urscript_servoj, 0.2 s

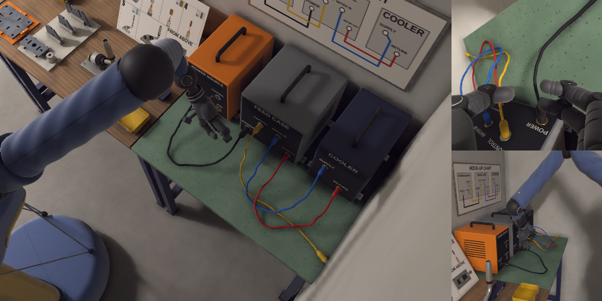R joints -36 134 1 111 -74 3 74, 526 -754 943, -27 -55 -79, 49 63 -60, 36, tips 0 -30 158, 15 28 160, -15 28 160. Torso joints 639. Base. Camera -155 -974 2281, 43 13 -90, 28 -96 -1
servoj([-0.6347, 2.3311, 0.0215, 1.9409, -1.2957, 0.0543, 1.2932])
rq_move(195)
set_thumb([0.000, -0.030, 0.158])
set_index([0.015, 0.028, 0.160])
set_middle([-0.015, 0.028, 0.160])
set_torso([0.639])
set_base([0.000, 0.000, 0.0000])

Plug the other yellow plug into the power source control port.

servoj([-0.4965, 2.3239, -0.1000, 1.9288, -1.2485, 0.2115, 1.3789])
set_middle([-0.015, 0.029, 0.160])
set_base([0.000, 0.000, 0.0002])
